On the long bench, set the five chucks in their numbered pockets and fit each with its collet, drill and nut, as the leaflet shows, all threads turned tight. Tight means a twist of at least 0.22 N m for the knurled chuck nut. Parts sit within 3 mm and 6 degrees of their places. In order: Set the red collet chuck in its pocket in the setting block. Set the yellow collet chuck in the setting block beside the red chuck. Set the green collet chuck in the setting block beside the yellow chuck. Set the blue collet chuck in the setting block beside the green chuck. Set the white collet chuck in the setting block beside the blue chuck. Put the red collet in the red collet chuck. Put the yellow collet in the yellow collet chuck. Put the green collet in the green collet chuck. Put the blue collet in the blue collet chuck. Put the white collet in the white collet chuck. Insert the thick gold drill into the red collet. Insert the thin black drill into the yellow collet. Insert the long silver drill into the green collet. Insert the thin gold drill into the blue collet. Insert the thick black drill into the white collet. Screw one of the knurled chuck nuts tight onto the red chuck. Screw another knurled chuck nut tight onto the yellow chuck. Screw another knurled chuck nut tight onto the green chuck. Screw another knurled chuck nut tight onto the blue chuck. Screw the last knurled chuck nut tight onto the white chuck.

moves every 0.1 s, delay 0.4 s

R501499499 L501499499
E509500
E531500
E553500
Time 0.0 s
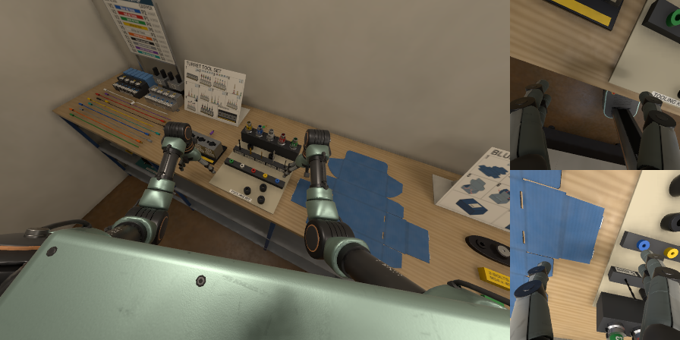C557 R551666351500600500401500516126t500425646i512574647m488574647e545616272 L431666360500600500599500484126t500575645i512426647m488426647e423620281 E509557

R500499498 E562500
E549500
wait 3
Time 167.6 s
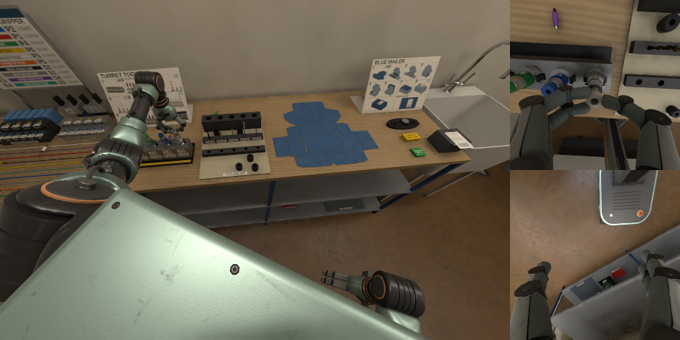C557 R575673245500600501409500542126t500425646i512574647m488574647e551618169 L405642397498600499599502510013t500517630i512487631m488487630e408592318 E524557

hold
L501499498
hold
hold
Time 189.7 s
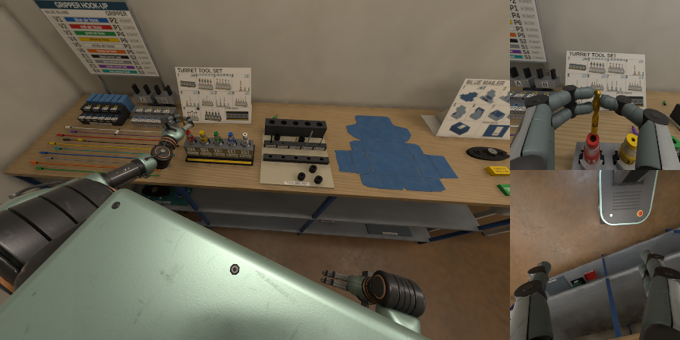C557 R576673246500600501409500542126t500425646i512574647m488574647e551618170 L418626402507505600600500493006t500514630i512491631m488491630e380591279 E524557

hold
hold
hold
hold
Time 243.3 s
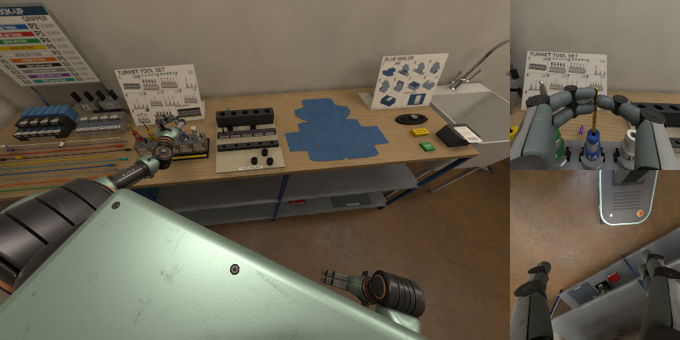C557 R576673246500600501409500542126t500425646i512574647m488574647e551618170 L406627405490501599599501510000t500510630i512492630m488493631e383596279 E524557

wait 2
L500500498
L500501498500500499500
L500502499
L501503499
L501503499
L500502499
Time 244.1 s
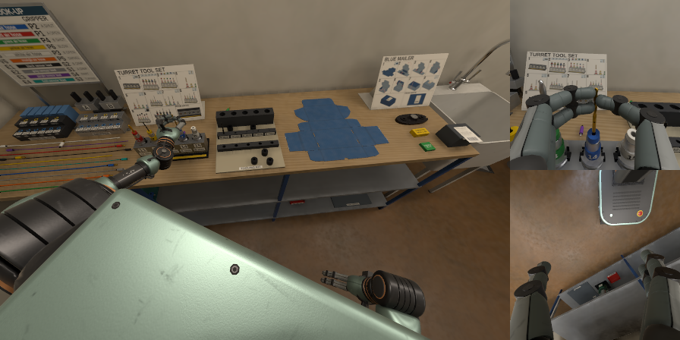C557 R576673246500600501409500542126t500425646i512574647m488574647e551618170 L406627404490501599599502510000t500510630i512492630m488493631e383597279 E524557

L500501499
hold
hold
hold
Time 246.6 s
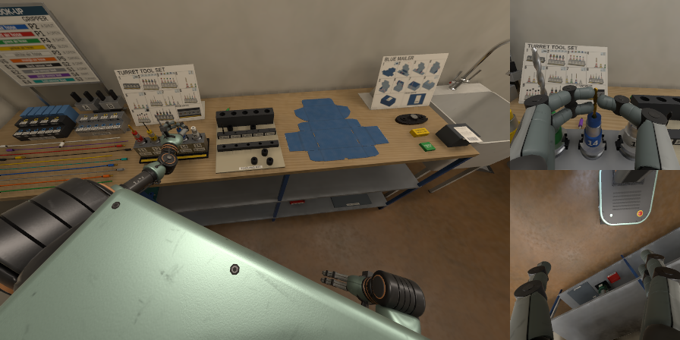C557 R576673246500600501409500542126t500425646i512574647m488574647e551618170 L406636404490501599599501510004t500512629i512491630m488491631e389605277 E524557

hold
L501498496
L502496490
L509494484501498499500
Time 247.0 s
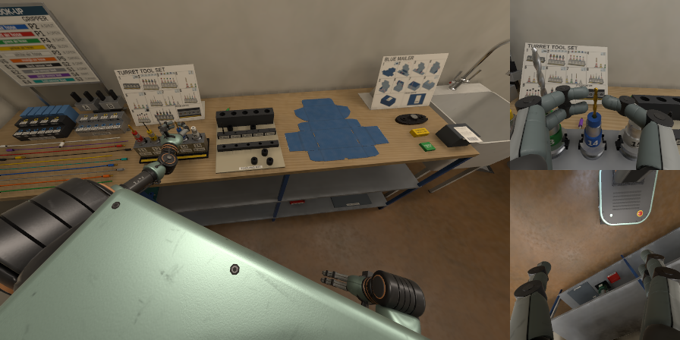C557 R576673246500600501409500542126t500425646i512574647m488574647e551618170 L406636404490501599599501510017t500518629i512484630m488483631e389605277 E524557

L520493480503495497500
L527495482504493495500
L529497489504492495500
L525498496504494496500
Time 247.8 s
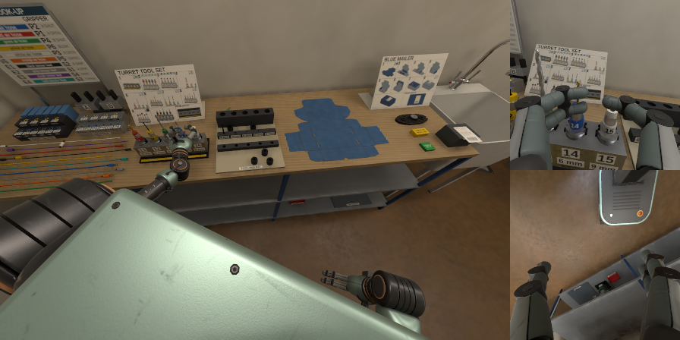C557 R576673246500600501409500542126t500425646i512574647m488574647e551618170 L417634396479497598598493520018t500518629i512483630m488483631e395611271 E524557

hold
hold
L501499499
hold
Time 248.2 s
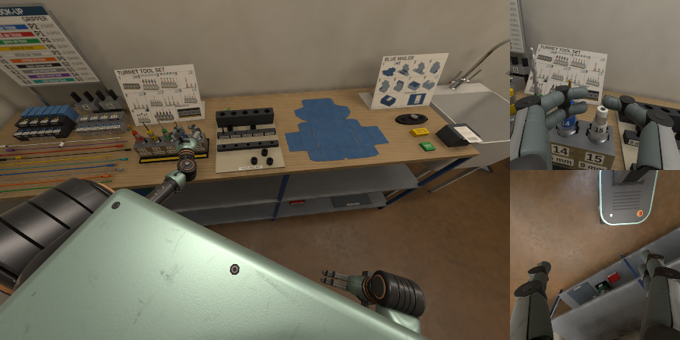C557 R575673246500600501409500542126t500425646i512574647m488574647e551618170 L420634396477496597597491523018t500518629i512483630m488483631e401616270 E524557

B498502495
B494506481
B490512463
B486516450
B485517448
B488514459
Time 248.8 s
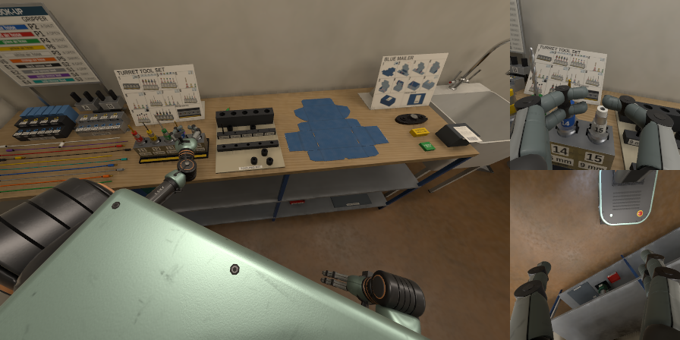C557 R575673246500600501409500542126t500425646i512574647m488574647e551618170 L420634396477496597597492523018t500518629i512483630m488483631e401616269 E524557

B494508476
L503500501500500500500
hold
L504499501
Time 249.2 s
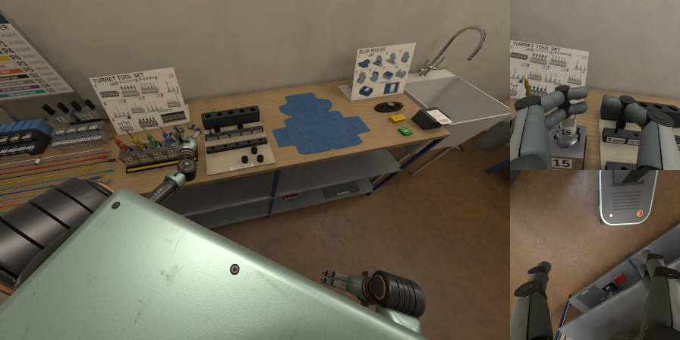C557 R575673245500600501409500542126t500425646i512574647m488574647e551618170 L420634396477496597597491523018t500518629i512483630m488483631e401616270 E524557

hold
hold
hold
hold
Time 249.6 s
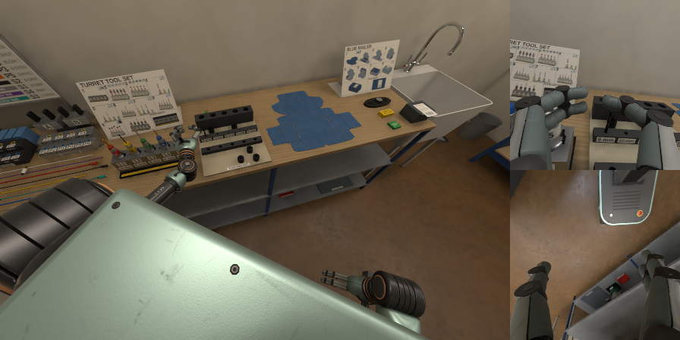C557 R576673246501600501409500542126t500425646i512574647m488574647e552618169 L421634396477496597597491523018t500518629i512483630m488483631e402616269 E524557

hold
hold
L503504503
L504510509499499501500
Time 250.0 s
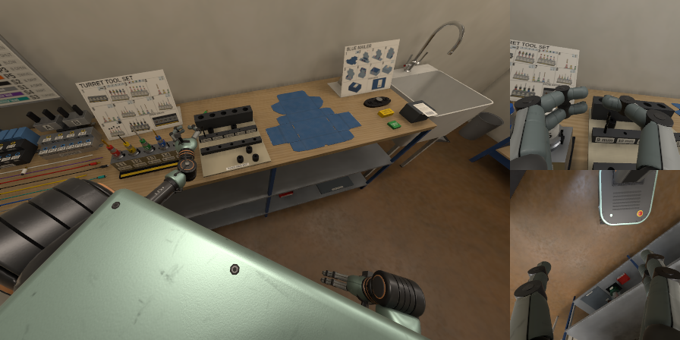C557 R576673246500600501409500542126t500425646i512574647m488574647e551618170 L420634396477496597597491523018t500518629i512483630m488483631e402616270 E524557

L507519518497499501500
L511527525496499502500
L513533530496498503500
L514534532495498503500
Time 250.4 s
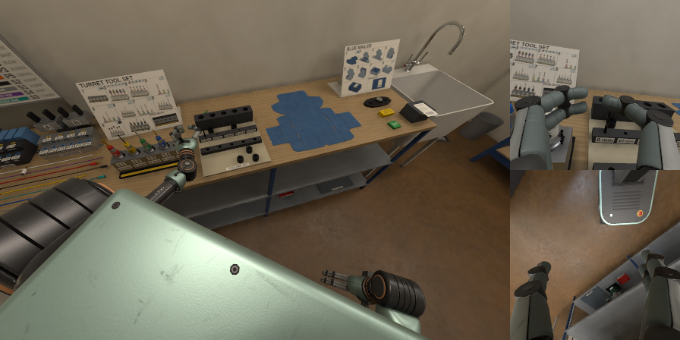C557 R575673246500600501409500542126t500425646i512574647m488574647e551618170 L420635397477496597597491523018t500518629i512483630m488483631e402617270 E524557

L513533531495499502500
L512533529495499502500
L506528523
L501521517
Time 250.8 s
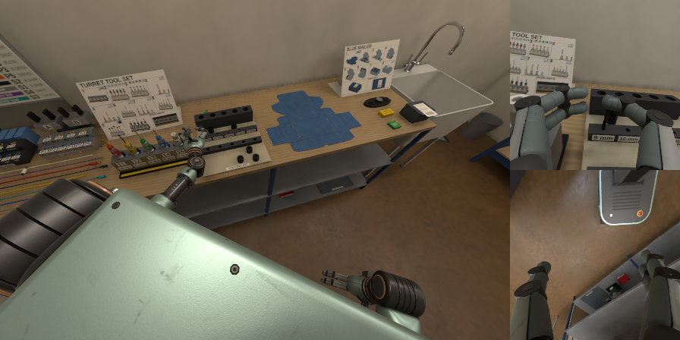C557 R576673246500600501409500542126t500425646i512574647m488574647e551618170 L424646407475500597597495525018t500518629i512483630m488483631e416623278 E524557

L498515511499500500500
L497511507
L498507504
L499503502
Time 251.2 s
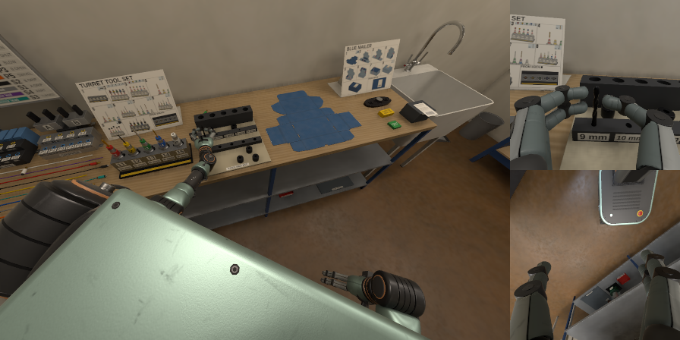C557 R575673246500600501409500542126t500425646i512574647m488574647e551618169 L429659419473504596596500527018t500518629i512483630m488483631e431623292 E524557

hold
hold
hold
hold
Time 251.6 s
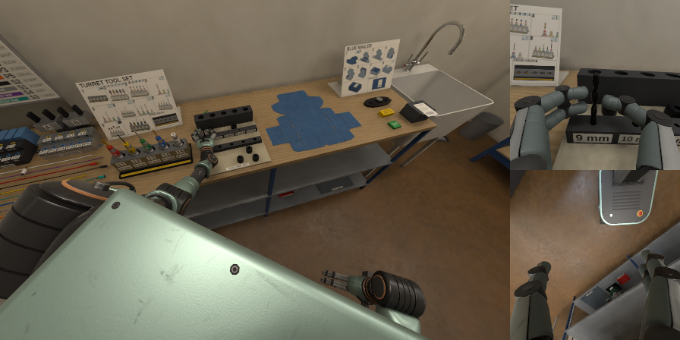C557 R575673245500600501409500542126t500425646i512574647m488574647e551618169 L428665423473505596596500527018t500518629i512483630m488483631e436620300 E524557

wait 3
L499499499
L498499499500499500500
L498499499
hold
hold
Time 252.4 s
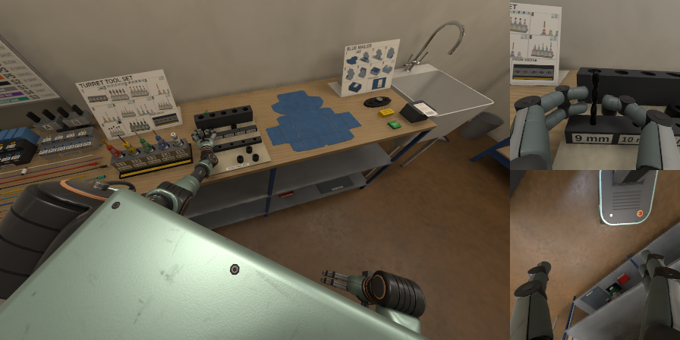C557 R575673245500600501409500542126t500425646i512574647m488574647e551618169 L428665423473505596596500527018t500518629i512483630m488483631e436619300 E524557

hold
Lt500494500i500505500m500505500
hold
Li500505500m500505500
Lt500497500i500505500m500505500
Lt500499500i500505500m500505500
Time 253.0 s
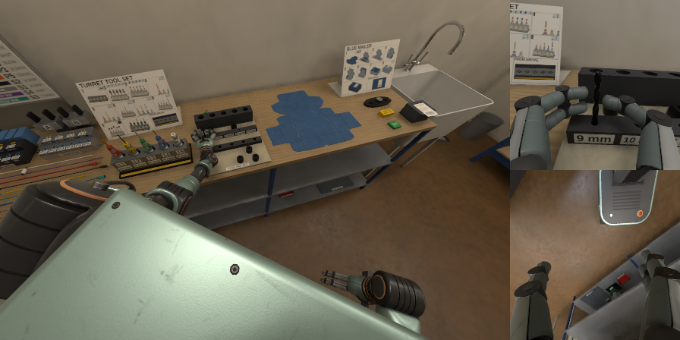C557 R575673245500600501409500542126t500425646i512574647m488574647e551618169 L427665423472505596596500528017t500518629i512483630m488483631e436619301 E524557

Lt500502500i500499500m500505500
Lt500499498i500501499m500501499
Lt500496497i500502498m500501498
L500496499
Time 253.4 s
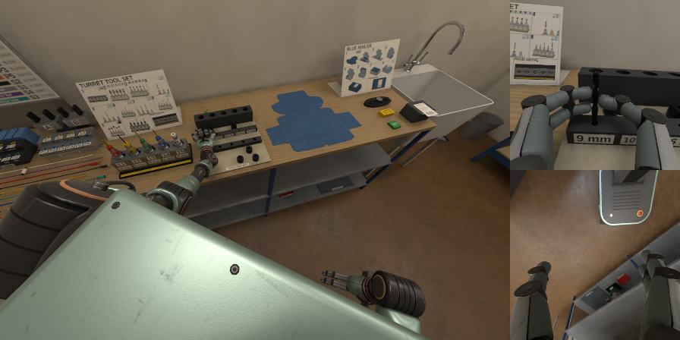C557 R575673245500600501409500542126t500425646i512574647m488574647e551618169 L427665423472505596596500528006t500513630i512489631m488489631e436619301 E524557

L500491499m500502499
L499485499t500497499
L499481499
L500480498
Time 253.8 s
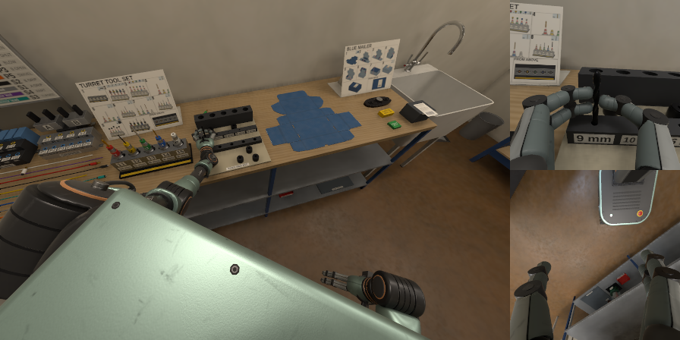C557 R575673245500600501409500542126t500425646i512574647m488574647e551618169 L427665423472505596596500528006t500513629i512490630m488490631e436619301 E524557

L500484497
L499488495
L498489491
L494486482
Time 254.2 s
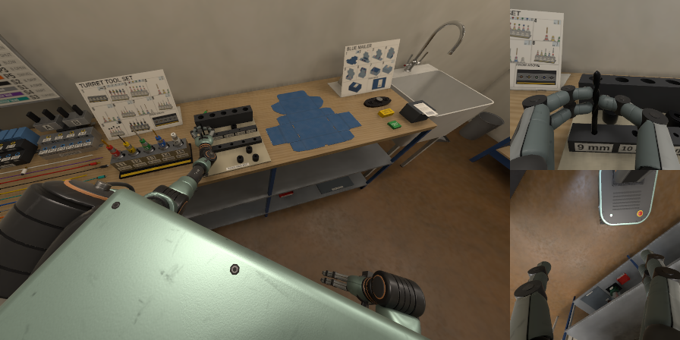C557 R575673245500600501409500542126t500425646i512574647m488574647e551618169 L427659423472505596596500528005t500512629i512490630m488490631e433620297 E524557

L490480472
L487474463
L486470458
L486470456
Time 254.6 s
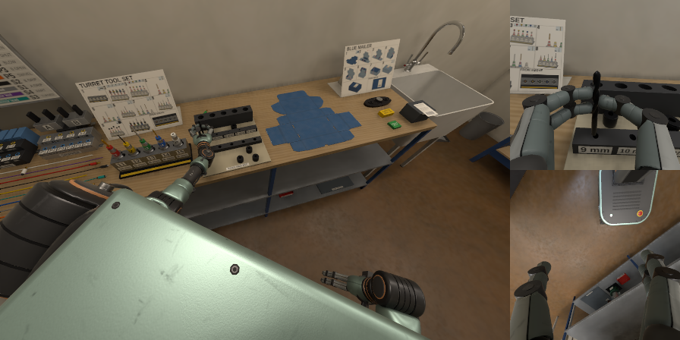C557 R575673245500600501409500542126t500425646i512574647m488574647e551618169 L426655421472506596596500528005t500512629i512490630m488490631e429622293 E524557

L486470456
L486470457
L486469458
L487472461
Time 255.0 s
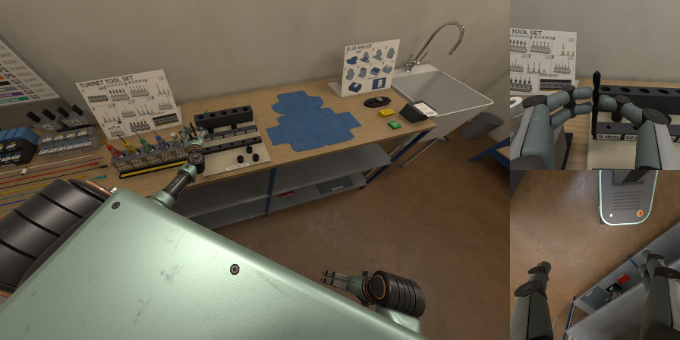C557 R575673246500600501409500542126t500425646i512574647m488574647e551618170 L421644406472506596596500528005t500512629i512490630m488490631e414622279 E524557

L488475466
L490480473
L493485481
L495489488
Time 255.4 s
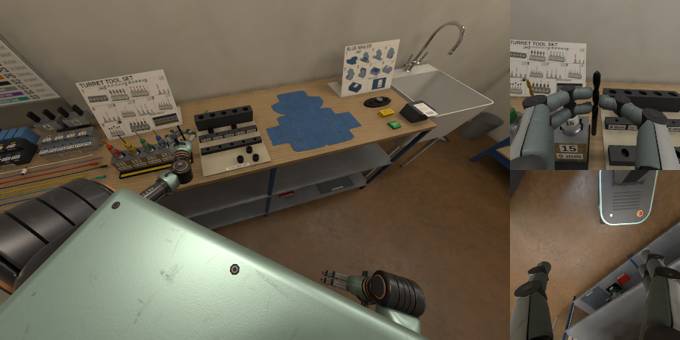C557 R575673246500600501409500542126t500425646i512574647m488574647e551618170 L416633388473506596596500527005t500512629i512490630m488490631e394610267 E524557

L495491494
L495493499
L495495502
L495497506
